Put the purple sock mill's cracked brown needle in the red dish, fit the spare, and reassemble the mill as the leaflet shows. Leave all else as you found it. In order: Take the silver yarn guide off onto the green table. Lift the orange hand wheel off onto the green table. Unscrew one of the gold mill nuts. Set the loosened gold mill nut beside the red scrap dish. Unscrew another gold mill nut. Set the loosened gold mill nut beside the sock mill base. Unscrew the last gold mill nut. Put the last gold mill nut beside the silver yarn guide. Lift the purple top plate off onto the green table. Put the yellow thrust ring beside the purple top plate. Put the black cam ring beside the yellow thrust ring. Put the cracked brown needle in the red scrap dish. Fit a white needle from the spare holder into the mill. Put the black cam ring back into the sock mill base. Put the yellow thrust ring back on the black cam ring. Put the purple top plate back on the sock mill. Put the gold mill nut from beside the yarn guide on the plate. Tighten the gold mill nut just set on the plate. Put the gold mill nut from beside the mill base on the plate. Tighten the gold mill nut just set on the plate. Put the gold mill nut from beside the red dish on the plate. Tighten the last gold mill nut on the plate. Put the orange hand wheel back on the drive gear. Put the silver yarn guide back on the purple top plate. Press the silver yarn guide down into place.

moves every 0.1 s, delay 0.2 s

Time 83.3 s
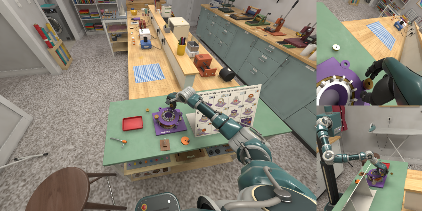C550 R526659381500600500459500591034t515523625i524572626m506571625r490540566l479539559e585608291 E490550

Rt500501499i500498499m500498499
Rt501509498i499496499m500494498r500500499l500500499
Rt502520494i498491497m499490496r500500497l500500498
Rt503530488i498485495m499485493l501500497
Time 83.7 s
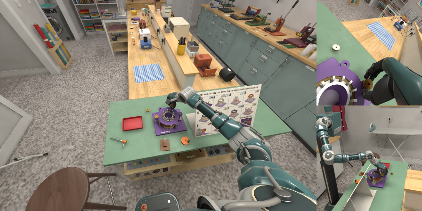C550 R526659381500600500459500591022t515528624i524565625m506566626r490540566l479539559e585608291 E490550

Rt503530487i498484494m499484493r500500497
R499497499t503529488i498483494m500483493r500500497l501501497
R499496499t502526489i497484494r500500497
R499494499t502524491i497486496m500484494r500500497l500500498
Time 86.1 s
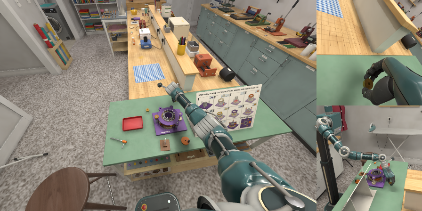C550 R536671404500600499557501582018t515530624i524563625m505565625r490543556l478541551e554607306 E490550

R500516497m501490496
Rt501517495i498492498
R500498498t501516495i498493498
hold
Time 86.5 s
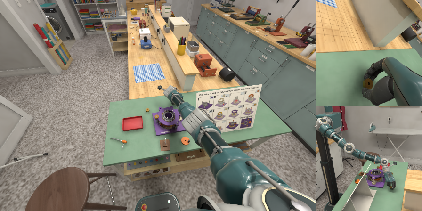C550 R536680406501600498563501578019t515530624i525562625m506565625r490543556l478541551e541603310 E490550

Rt501515496m499491497
Ri498493498
Rt501514496
R500497497i499494498
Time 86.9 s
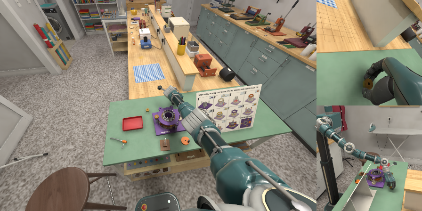C550 R536680406501600499563500578019t515530624i524563625m506565625r490543556l478541551e541602310 E490550

Ri499494498
R500498496t501513496m501492497
hold
hold
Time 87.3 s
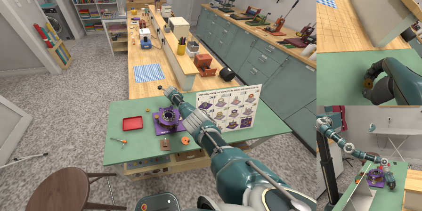C550 R536679406501600499563500578019t515530624i524563625m505565625r490543556l478541551e542603310 E490550

Rt501515496
R499499498
R499501498t501516495i498493498m500491496
R499503498
R500503498
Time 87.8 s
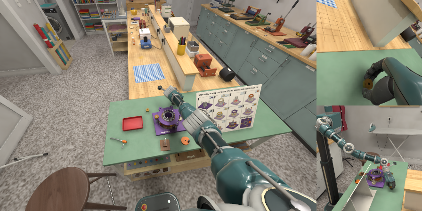C550 R536679405501600499563500578019t515529624i524563625m506565625r490543556l478541551e542603310 E490550

R499503498
R499503497t501513496i499494498m500492497
R500498497t501512497i499495499
Rt502513496i499494498
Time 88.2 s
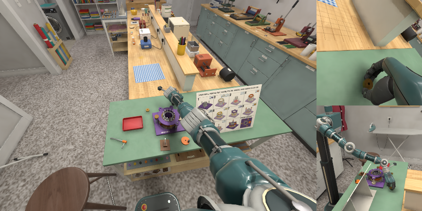C550 R536681406501600499563500578019t514530624i524563625m506565625r490543556l478541551e539601311 E490550

hold
hold
hold
hold
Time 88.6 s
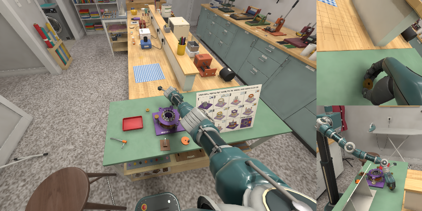C550 R537681406501600498563501578019t515529624i524563625m506565625r490543556l478541551e540602310 E490550

R499498497t501511498i499496499m500493498
R499497497t500504499i500498499m500497499
Rt500499500i500501500m500501500
R499495497i500501500
R499488497t500499500i500502500m500502500
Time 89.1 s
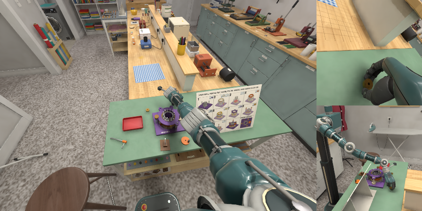C550 R536681406501600499563500578020t515529624i524563625m506565625r490543556l478541551e540602310 E490550

R500479497t500498500i500502500m500502500
R500471497t500495500i500506500m500505500r500500501l500500501
R496466494t500495500i499507500m500505500r500500503l500499503
R485462486500499500500r500499503
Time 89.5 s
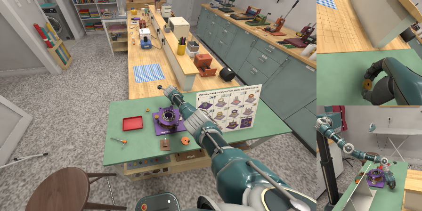C550 R536675405501600499563500578025t514526624i525566625m506568626r490543556l478541551e547605308 E490550

R475462476500496500500t501498500r500498506l501498506
R465464467500484500500r500499504l500500504
R459467462500471500500r500500504l500500503e531512483
R458472460500461500500r500500502l500500502
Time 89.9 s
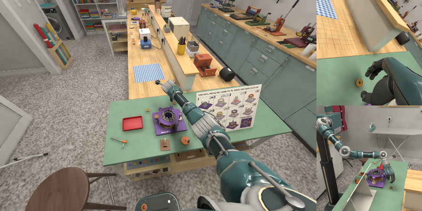C550 R531663401501600499561500579035t514522624i524572625m506572626r490541560l478540555e553608305 E490550

R458477460500457500500r500500502
R459482462499455500500r500500502
R460486464499455500500r500500502l501500501
R464491468500457501500r500499501
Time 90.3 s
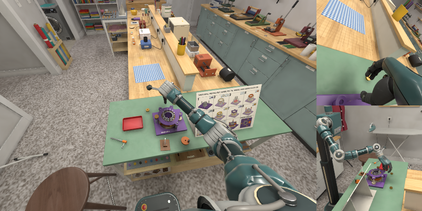C550 R515651387501600500518499598036t515521624i524572625m506573626r490541564l478540558e565612299 E490550

R468497471500461501500r500499501
R477505479499473501500
R485510486499486501500
R492509493499495501500
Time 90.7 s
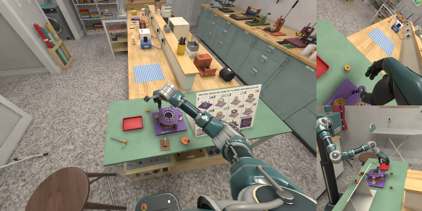C550 R501647374501600501461500592036t515521624i524572625m506573626r490540566l479540559e572611296 E490550

Rl500499500
hold
hold
hold
